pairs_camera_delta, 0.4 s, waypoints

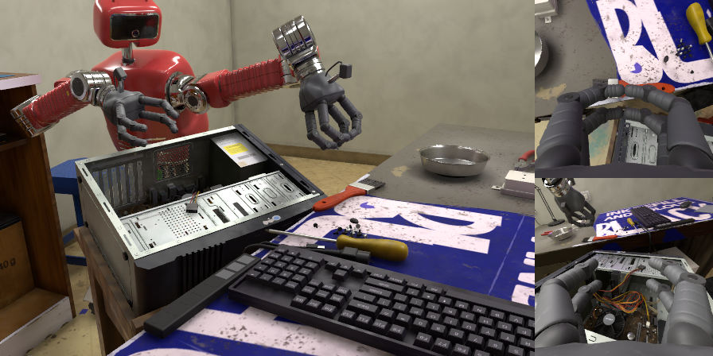R -236 -107 1040, 76 47 -44, -63 39 -68, 70, tips 18 -43 146, 18 43 147, -18 43 147, -18 -43 147. L 152 -65 952, 42 91 -7, -71 28 -64, 0, tips 18 7 130, 18 -6 130, -18 -8 131, -18 8 131. Camera 1104, -2 -94 -33

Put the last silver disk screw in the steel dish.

R: position x=+0 y=+0 z=+0 grip=+1 thumb thumb_x=+0 thumb_y=-1 thumb_z=+1 index index_x=+0 index_y=+0 index_z=+0 middle middle_x=+0 middle_y=+0 middle_z=+0 ring ring_x=+0 ring_y=+0 ring_z=+0 | L: position x=+149 y=-20 z=+38 rotation rx=-7.3 ry=-3.1 rz=-7.2 thumb thumb_x=+0 thumb_y=-1 thumb_z=+0 index index_x=+0 index_y=+1 index_z=+0 middle middle_x=+0 middle_y=+3 middle_z=-1 ring ring_x=+0 ring_y=-4 ring_z=-2
